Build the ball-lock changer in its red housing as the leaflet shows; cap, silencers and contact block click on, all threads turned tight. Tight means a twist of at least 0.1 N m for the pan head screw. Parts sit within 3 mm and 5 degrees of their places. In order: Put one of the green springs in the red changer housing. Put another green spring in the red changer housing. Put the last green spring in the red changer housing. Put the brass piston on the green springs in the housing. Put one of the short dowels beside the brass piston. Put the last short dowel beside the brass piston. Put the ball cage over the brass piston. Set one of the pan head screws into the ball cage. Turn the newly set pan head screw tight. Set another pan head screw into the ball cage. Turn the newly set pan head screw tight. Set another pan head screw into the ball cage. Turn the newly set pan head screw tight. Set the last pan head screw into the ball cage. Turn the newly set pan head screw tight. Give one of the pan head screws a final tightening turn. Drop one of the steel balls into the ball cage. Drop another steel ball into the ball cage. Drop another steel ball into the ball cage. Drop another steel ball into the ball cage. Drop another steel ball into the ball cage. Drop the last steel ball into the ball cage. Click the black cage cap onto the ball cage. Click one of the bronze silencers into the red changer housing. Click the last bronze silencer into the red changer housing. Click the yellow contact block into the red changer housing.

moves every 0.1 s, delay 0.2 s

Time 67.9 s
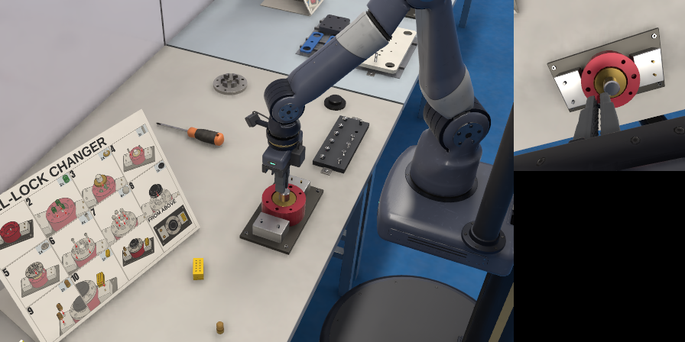C541 R513742507500600500542500591007e570623519

hold
R501500501
hold
hold
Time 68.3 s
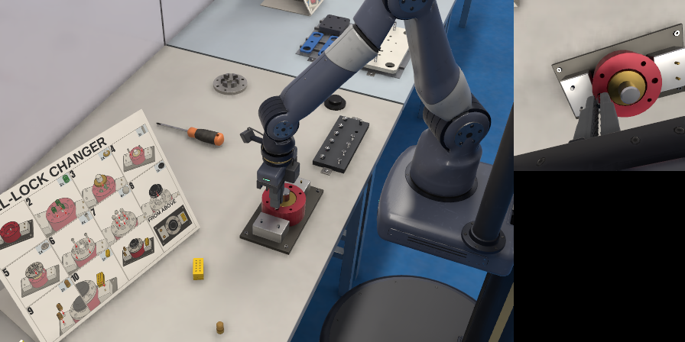C541 R511748504500600500542500591007e565625517

hold
hold
R502500501
hold
R501499501
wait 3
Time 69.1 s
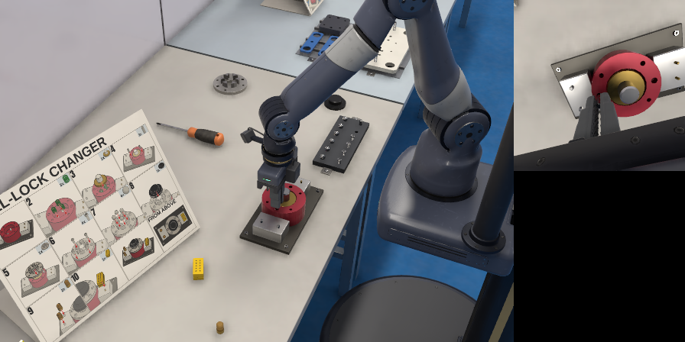C541 R511748504500600500542500591007e565625517

R501500501
R501502501
R501503501
R501503500
R501504500
R501504501
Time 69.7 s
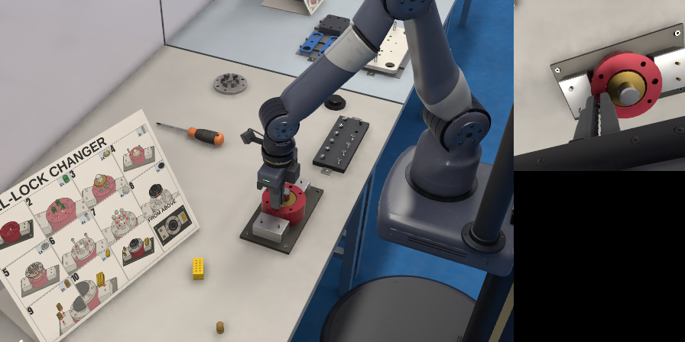C541 R511749504500600500542500591007e564626517

R501504501
R501503501
hold
hold
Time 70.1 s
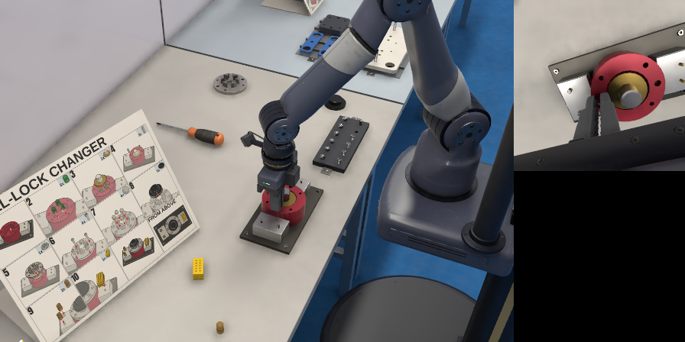C541 R511751504500600500542500591007e563626516

hold
R501500500500500500510
R501500500500500500508
hold
R500499501
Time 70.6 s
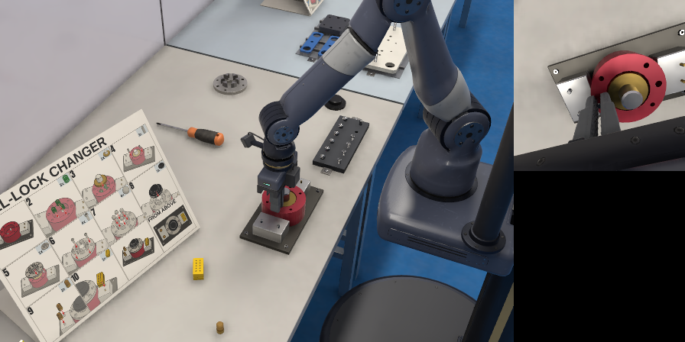C541 R511751504500600500542500591012e563627516

R500495501
R501488501
R505480507
R512473518
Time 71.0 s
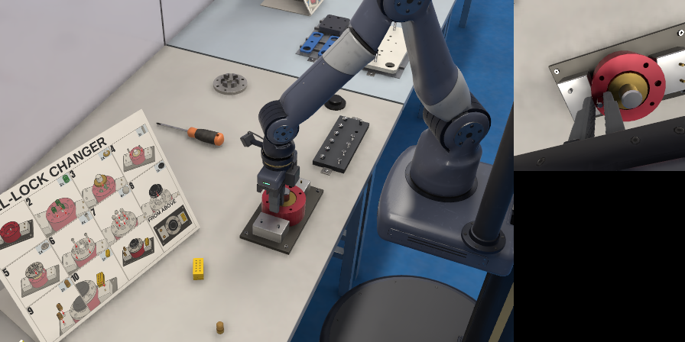C541 R511750504500600500542500591015e563626516

R520475530500500500507
R526484539
R529493544
R530498546
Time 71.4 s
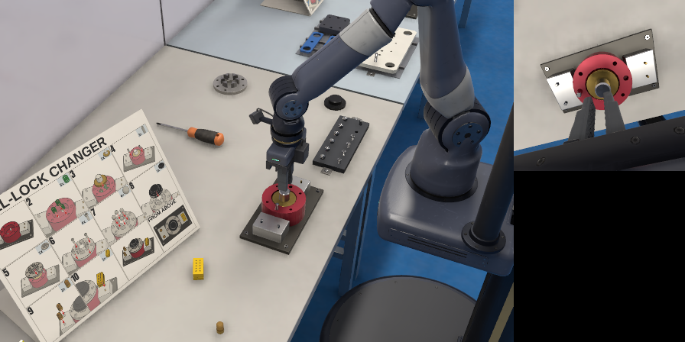C541 R517740513499600500542501591020e573621521

R530500546
R531500546
R531500546
R530500546
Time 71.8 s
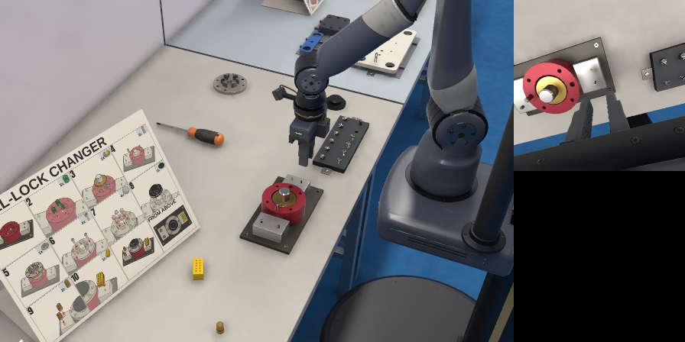C541 R530739533499600499542501591022e584617528

R530500547
R530500547
R530500546
R530500546
